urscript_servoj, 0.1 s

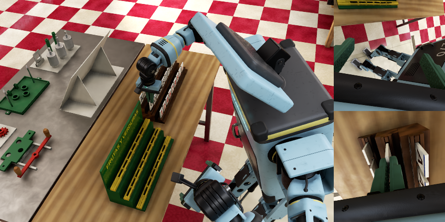R joints 91 77 -91 108 -98 78 -31, 399 -437 124, 0 -1 -100, 89 -45 0, 4. L joints 92 75 -49 129 -51 76 -169, 321 211 414, 3 -70 -71, -74 -49 46, 110. Torso joints 488. Base. Camera 448 701 1253, -7 -68 -73, -99 16 -4
servoj([1.5803, 1.3389, -1.5873, 1.8822, -1.7072, 1.3542, -0.5395]) # right
rq_move(246) # right
servoj([1.6112, 1.3162, -0.8544, 2.2454, -0.8846, 1.3235, -2.9534]) # left
rq_move(0) # left
set_torso([0.488])
set_base([0.000, 0.000, 0.0000])

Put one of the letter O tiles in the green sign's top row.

servoj([1.6448, 1.3444, -1.5250, 1.9318, -1.6564, 1.4740, -0.5071]) # right
rq_move(254) # right
servoj([1.6106, 1.3168, -0.8547, 2.2450, -0.8845, 1.3235, -2.9546]) # left
set_base([0.000, 0.000, -0.0001])
